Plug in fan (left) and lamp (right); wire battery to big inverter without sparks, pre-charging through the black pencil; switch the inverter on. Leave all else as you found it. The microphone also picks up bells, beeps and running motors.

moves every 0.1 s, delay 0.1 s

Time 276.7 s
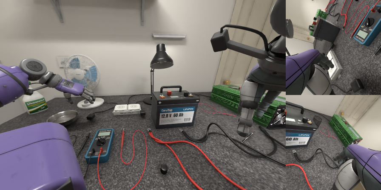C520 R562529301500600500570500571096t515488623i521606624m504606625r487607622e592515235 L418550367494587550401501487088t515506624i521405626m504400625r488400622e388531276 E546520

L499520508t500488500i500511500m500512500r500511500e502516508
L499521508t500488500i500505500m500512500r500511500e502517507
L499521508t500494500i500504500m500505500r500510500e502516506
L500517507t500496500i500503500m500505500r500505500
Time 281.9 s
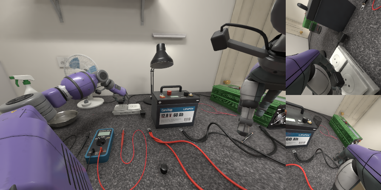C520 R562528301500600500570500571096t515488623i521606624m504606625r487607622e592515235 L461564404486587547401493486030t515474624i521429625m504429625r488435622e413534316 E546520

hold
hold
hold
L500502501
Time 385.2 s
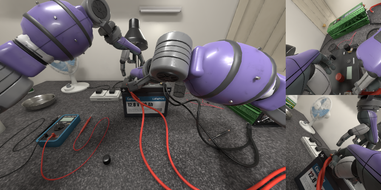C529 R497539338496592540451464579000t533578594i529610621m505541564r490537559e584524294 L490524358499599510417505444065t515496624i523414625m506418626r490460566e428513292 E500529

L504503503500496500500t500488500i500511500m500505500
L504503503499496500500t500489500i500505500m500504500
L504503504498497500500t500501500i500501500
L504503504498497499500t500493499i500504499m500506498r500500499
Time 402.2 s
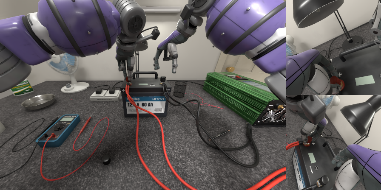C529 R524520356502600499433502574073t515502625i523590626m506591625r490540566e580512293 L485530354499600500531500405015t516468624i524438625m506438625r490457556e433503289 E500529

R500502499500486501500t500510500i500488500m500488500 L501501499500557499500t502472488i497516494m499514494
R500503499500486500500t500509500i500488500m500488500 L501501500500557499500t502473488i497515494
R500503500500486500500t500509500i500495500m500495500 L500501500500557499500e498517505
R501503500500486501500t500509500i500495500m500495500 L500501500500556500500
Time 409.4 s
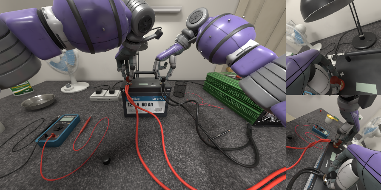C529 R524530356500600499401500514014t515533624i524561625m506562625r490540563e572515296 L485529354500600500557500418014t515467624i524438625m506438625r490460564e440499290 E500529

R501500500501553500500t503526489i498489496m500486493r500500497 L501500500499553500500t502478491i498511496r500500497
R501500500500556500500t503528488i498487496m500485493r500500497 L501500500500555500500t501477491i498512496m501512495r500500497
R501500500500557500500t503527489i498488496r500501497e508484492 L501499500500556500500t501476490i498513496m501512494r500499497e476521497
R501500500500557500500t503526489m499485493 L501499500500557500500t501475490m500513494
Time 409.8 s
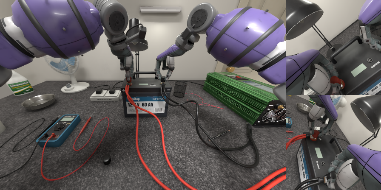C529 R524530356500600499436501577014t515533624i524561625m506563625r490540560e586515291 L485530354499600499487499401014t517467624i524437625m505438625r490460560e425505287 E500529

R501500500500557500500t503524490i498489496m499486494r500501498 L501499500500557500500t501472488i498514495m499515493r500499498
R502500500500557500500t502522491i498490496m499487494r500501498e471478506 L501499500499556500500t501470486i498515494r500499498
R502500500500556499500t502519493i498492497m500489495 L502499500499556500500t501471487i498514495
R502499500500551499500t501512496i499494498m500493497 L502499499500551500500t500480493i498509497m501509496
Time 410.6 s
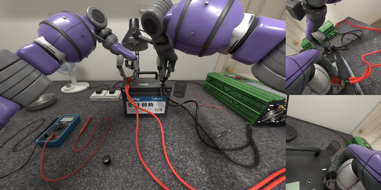C529 R524530356500600500562500579017t515530625i524562625m506563626r490542557e568502293 L485529354500600500400500491017t517470625i524438625m505439625r490458557e437513294 E500529

R501500499499462500500t499499499i500502500m500503500 L500500500500463502500t500500499m500497500
R500500500499449501500 L500500500500450501500i500499500
R500501500500442501500 L500501499500444500500t501499499e469492485
R500500500500441501500 L501500499501443499500t500499500
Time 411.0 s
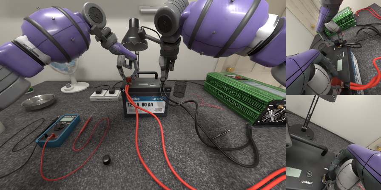C529 R524530356501600499520501598022t515529624i524565625m506566625r490541557e578504291 L485529354498600500415498447021t516472624i524435625m505435625r490459557e426513290 E500529

R500499499500441502500 L501500500501442499500t500501500m500499500r500500503e498478491
R500500500500442502500 L500500500500443499500t499501500i500499500m501499500r500501505
R500500501501443502500 L500500500500444499500t499501500r500501505
R499499501501444502500t500501501i499500500m500496500r500499509 L501500500500445500500t498498501i500503501m501503501r500500506e535479504
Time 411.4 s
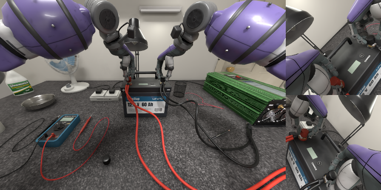C529 R524530355501600499440502580023t515529623i524566625m506566625r490541557e587513290 L485529354499600499482499402022t517472624i524435625m505434625r490460560e424504287 E500529

R499500500501446501500t500502501m500495500 L501500500500446500500
R500500500501452501500m500495500 L500499500500452500500t499497500i500505500m500505500
R499501500500464500500t500504500m500500499 L500500499500464500500t500499500i500502499m500502499
R500500499500479500500t501508498i500496499m500495498 L500500499500478501500t501487496i499507497m500507496r500500499
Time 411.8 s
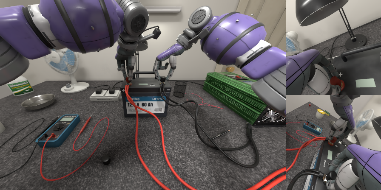C529 R524530356499600500401499516020t515530624i523566625m506563626r490540565e574515295 L485529354500600500555500416018t515470624i524438626m506436626r490460566e439498289 E500529

R500499499501491500500t502521492i499489497m500490495r500500497 L500500498500491501500t503475491i497512496m499513494r500500497
Rt503532486i498484495m499484493 L501500499500497500500t504467485i497517493m499516492
Rt503531485m499483492r500500497 L500499499t505469486r500500497
Rt503531486i498486495m500482492r500500497 Lt505469486i497518493m500517492r500500497
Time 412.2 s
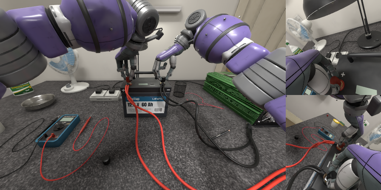C529 R524530356499600500400499496015t516533624i523562624m506563625r490540563e566512297 L485530354500600500571500429014t514467623i524439625m505438625r490459563e445498290 E500529

Lt504476491i497513496m500513495
Rr500500497 Lt504480493i497511497m500511496r500500497
Rt502531486i498487495m498483492r500501497 Lt503482494
Rt501529487i498489496m498484493 Lt503484495i497510497m500509497r500499497
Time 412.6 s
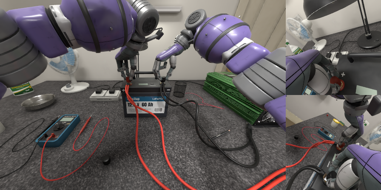C529 R524530356499600500400499496014t516532624i524561624m507562625r490540560e566512297 L485529354500600500571500429014t514467624i525439625m506437625r490459559e445498290 E500529

R500499500500505499500t501526489i498490497m499486494r500501498 L500500499500504500500t503488496i498508497m500507497
R500499500500512499500t501525490i498491497r500501498 L500500499500512500500t503487496r500499498
R500499500500524500500t501522492i499492498m500488495 L500500499500524500500t502486496i498509497m500508497r500499499e477500496
R500499500500537500500t500516494i499495498m500491496r500501499e542508487 L500500499499537500500t501485495
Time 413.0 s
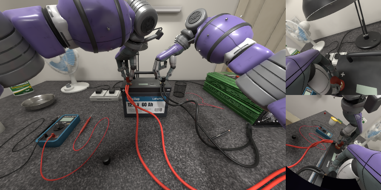C529 R524530356500600500400500504014t515533624i523561625m506562625r490542557e569514296 L485529354500600500565500424015t516468624i525438625m506438625r490458557e443498290 E500529

R500499500500547500500t500516495r500501499 L500500499499547500500t500484495i498510497m500508497r499499499
R500500500499553500500t500517494m500490496 L501500500500552499500
R501500500499555500500t502522492i499492498m500487495e520487486 L501500500500555499500t500482494i497512496m500510496e466519495
R501499501500557500500t504528488i498489496m499484493 L501500499500557499500t500481493
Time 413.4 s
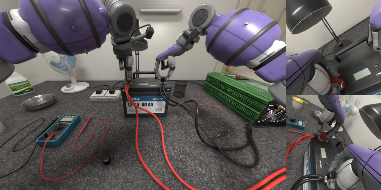C529 R524530355500600499422501562015t514532624i523561624m506563625r490543556e585515291 L485529354499600500508500400015t516468624i525438626m506438625r489457556e428502287 E500529

R501499501500557501500t504531486i498488496m499483492 L501500499500557500500t500482494i498511496m500509496
R502500501500557501500t504530487 L501500500500556500500t500480493i498512496m500510496
R502499500499557500500i498488496m500483493e471479506 L501500500499557500500t501479492i498513495m500511495
R502499500499557500500 L501500500499557500500i498512496
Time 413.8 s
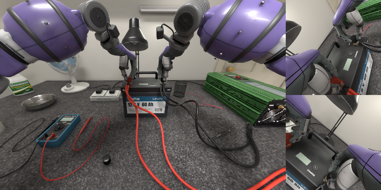C529 R524530356499600499492501600014t515533624i524561624m506562625r490543556e584508289 L485529354499600500432499427014t516468624i524439625m506438625r489457556e422511288 E500529

R502499500499552500500t502520493i498492497m500489495 L502500499500551500500t500486495i499508497m500507497
R503499499500535499500t500505499i499498500m499497499 L502499499501535500500t500496499i499502500m500501500
R502499499500517499500t500499500i500501500m499501500 L502499499500518500500t499500500i500499500m500499500
R502499499499499500500i500502500m499502500e501497498 L501499499500499501500t499500500i500498500m500498500
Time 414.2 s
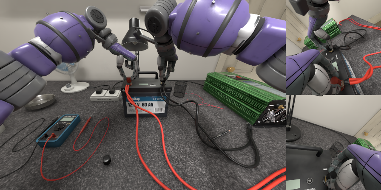C529 R524530356499600500559501581015t515531624i524561625m506562625r490543556e569502292 L485530354500600500401500488015t516469624i524439625m506439625r489457556e436513293 E500529

R502500499499482501500t499499499i500502499m500502499e517500495 L501500499500481501500t499500500i500497500m500497500
R501500499500462501500t499499500i500502500m500503500 L500501500500462501500t500500499i500496500m500497500e461501489
R500501500500449501500t499500499i500502500 L500500500500450501500t500501499m500497500
R500500499500443501500 L501500499500445500500t501500499
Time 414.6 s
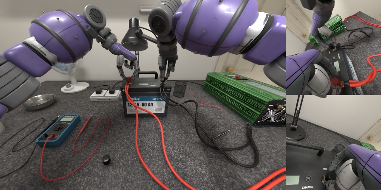C529 R524530356499600499530501595021t515529624i524564625m506565625r490543556e579504290 L485529354499600500410499456022t515472624i524435625m506435625r489457556e425512290 E500529

R500500499500442501500 L501500499500444500500i500499500r500500501
R499500500501442501500t500499500r500500501e519519497 L500500500500443500500r500502504e499477491
R499500500501442501500 L500500500501442500500t500500501r501503506
R500499500501443501500 L500500500501444499500t499501501r501502506
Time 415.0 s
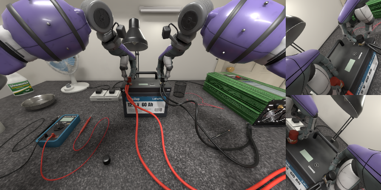C529 R524530356500600499450501586022t515529624i524566625m506566625r490543556e587512290 L485530354499600499471499404023t516472624i524434625m506434625r489459558e423504286 E500529

R500500501500443501500t500502501i500498501m501496500r500497510 L500500501500444499500t499499501i500504500m500504500r501501507e536478504
R500500501500445501500i500497501m501495500 L500500501500445500500t500495500i500505500m500505500
R500500500501452501500t500504501i500496501m501499500 L500499500500451501500i500505500m500505500
R499501499501465501500t501502499i499498499m500498499 L501499499500465500500t500495498i499502499m500501499r500499500
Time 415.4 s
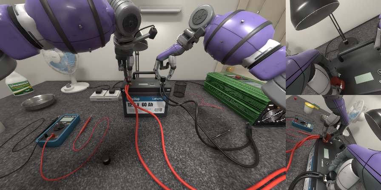C529 R524530356500600499405500532020t515530624i524565626m506564626r490540564e578515294 L485530354500600500540500409019t515471625i524437625m506436625r490460566e435498288 E500529

R500500499501481500500t501513496i498494498m500493497r500501498 L501500499500481500500t502483494i498507497m500507496r500499498
R500500500501499499500t503524491i498489496m499487495r500500497 L500500498500498500500t504472489i497512495m499513493r500500497
R500500500500514499500t502522492r500500497 L500500499500514500500t505468486i497516494m499517492r500500497
R500499500500531500500t502523492i499489497m499488495r500500497e537506490 L500500499499531500500r500500497e471502495
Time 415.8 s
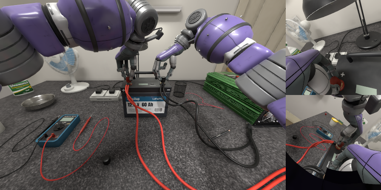C529 R524530356499600500400499501016t515532624i523562625m506563625r490540564e568513296 L485530354500600500567500426015t514468623i524438625m506437625r491459564e444497289 E500529

R500499500500543500500t502523491i498489496m500487494r500500497 L500500499499543500500i498517494r500500497
R501500500499550500500t502527489i498488496m500486494r500500497 L500500499500550500500r500500497
R501500500499554500500t503528488i498487495m499485493r500500497 L500500500500554500500t501470487r500500497
R501500500500557500500r500501497e515484487 L501500500500557499500t501472487i497516494m499515493r500500497e470519497
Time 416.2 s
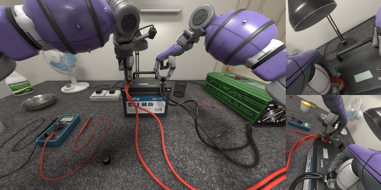C529 R524530356500600499416501554014t515532624i524561625m507563625r490540561e584515292 L485529354499600500518500402014t517467624i524438625m506438625r491460560e430500287 E500529

R501500500500558500500t503526490i497489496 L501500500499557499500t500473488i497515494
R501500501500557500500t502524490m500486494r500501498 L501500500500556500500t500475489i497513495m500513494r499499498
R501500501500558500500t502520493i498491497m501488495r500501498 L501499500500557500500t500476490
R502499501500557500500t502521492i498490496e466479507 L501499500500557500500i497512496m500512495
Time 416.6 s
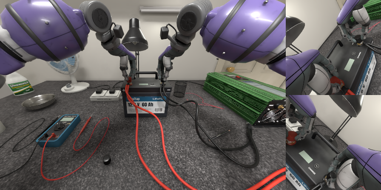C529 R524530356499600499482501598014t515533624i524561625m505562625r490541557e585508289 L485530354500600499440499420013t516467624i524439625m505438624r490459557e421509287 E500529

R502499500499555500500t501519493i498491497m500489496r500501499 L502499500500556500500t500478492i498511496m499511495r500499499
R502499500500543500500t500509497i499496499m500495498 L502499499501543500500t500490497i499505498m500505498
R502499500500526500500t499500500i499500500m499500500r500499501 L502499499501527500500t499500500i501500500m501499500r500501500
R502499499500507500500t500499500i500501500m500501500r500499501 L502499499500508501500t499500500i500499500m501498500r500501501
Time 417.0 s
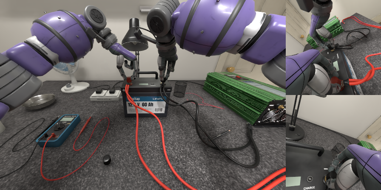C529 R524530356499600499555501584015t515532624i524561625m505562625r490543556e570501292 L485529354500600500401500483014t517468624i524439625m505439624r490458556e434513293 E500529

R502500499500491500500i500502500m499502500e509498497 L502500499500491501500t499501499i500498500m500497500
R501500499500472500500t500500499i500502500m500503500 L500500500500471502500t499500499i500497500m500497500e469501492
R500500500500455501500t500499500i500503500m500503500 L500500500500455501500t500499499m500498500
R500500500500445501500t499499500 L501500499500447500500e464491483
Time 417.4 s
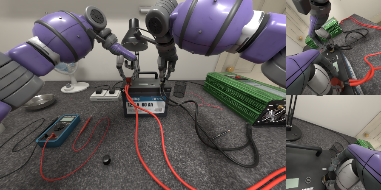C529 R524530356500600500547501588020t515529624i524564625m505564625r490542557e573501291 L485530354499600500404499473021t516472624i524437625m506435625r490459557e431513292 E500529

R500500499500442501500i500501500 L501500499500444500500
R499500499500442501500t500499500r500499503 L500500500500444500500
R500500500501442501500r500499505 L500500500500444499500t500501500i500499500r500501503
R500500501501442502500e501517505 L500500500500443499500e519475498
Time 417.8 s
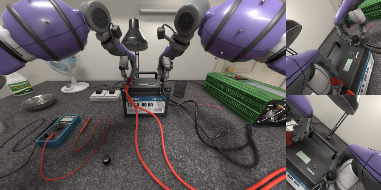C529 R524530356500600498469502595023t515528624i524566625m505566625r490541557e586509289 L485530354499600499452499412021t516471623i524436625m506435625r490459557e421507286 E500529

R500499501501442502500t500501500i499499500m501499500r500500507 L500500500500442500500t499502501m500500501r500501508
R500499501501445501500t500505500m501495500 L500499500501445501500t499498501i499504501m500504501
R499500500501447501500 L500500501500447500500r500500505
R499501500501457501500t500504500m501500500r500500501 L500500500500457500500t500495500i500504500m500501500e541490505
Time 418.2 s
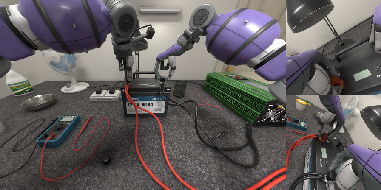C529 R524530356500600499405500533020t515530624i523566625m506564626r490540566e576515295 L485529354500600500540500408021t515472624i524436626m506435626r490460565e437497288 E500529

R499500499500472500500t501507498i500495499m500496498r500500499 L501500499500472500500t500497499m500502499
R500499498500486499500t502521492i499489496m500491495r500500497 L501499498500485500500t502485495i499507497m500508496r500499498
R500500499501495499500t504531485i498484494m499484492 L500500499t503474490i497514495m499515493r500500497
R500499500t504531485r500500497 Lt504470487i497517493m499518491
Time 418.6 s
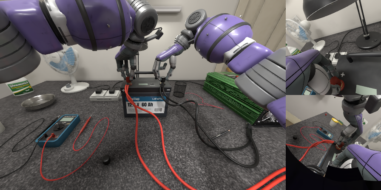C529 R524530356499600499400499498016t515532624i523562625m506563625r490541565e567512297 L485530354500600500570500428016t515468624i524438626m506436626r490460565e445496289 E500529

Rt503531486m499484493r500500497 Lt504470487r500500497
Rt502527488i498488496m500485494r500500497 Lt504470486i497517493m499518491r500500497
R499499500500504500500t502524490i498490497m500487495r500500497 L500499499500504500500m499518492
R500499500500512500500t502528488i498488496m500485494r500501497 L499499499500511500500t504472488i496516494r500499497
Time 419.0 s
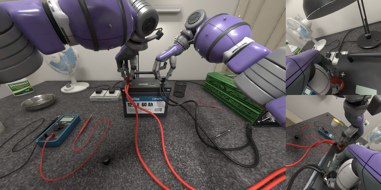C529 R524530356499600500400499496014t516533624i523561624m505563625r490541561e566512297 L485530354500600500570500429014t515467623i525439625m506437625r490460561e445496289 E500529

R500499500500524499500t502525490i499490497m499487494e532506492 L499499499500524500500t504473489m500516493
R500499500500538499500t501523491m500488495r500501497 L500499499500538500500t503475490i497515495r500499497
R500499500500548500500i498491497 L500500499500547500500t501478491i497514495m500512494
R500499500500554500500t502525490i498490497m500487494r500501498e533494483 L500500500500553500500t499481493i498513495m501511495r500499498e460515494
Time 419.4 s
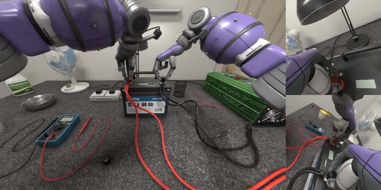C529 R524530356501600499404501529014t515533624i524561624m506563625r490542558e578514294 L485529354500600500544500410013t518467624i524438625m505438625r490459558e436497288 E500529

R500499500499556500500t503527488i498489496m499486493 L500500500499556500500t498483494i498512496m501510496
R501499500499557501500t502527489m499486494 L501500499500557500500t497483494r500499499
R501499500500557501500t502526489e494478496 L501500499500557499500i498511496m500510496r500499499
R501499500500557500500 L501500499500556499500
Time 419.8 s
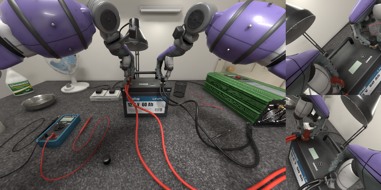C529 R524530355500600499454501589014t515533624i524561624m506563625r490543556e587510289 L485529354499600500466500406014t517468624i524439625m506438625r490458556e422505286 E500529

R502499501499556500500i498490497 L501499500500556500500
R502499501499557500500t502521492i498492497m499489495r500501500e460481509 L501499500500557500500t499481493
R502499500500551500500t501512496i499496499m500493497 L501500499501550500500t499487496i498507498m500507497
R502499499500535499500t500503499i500499499m500499499r500499500 L502499499501535500500t500497499i500502499m500501499
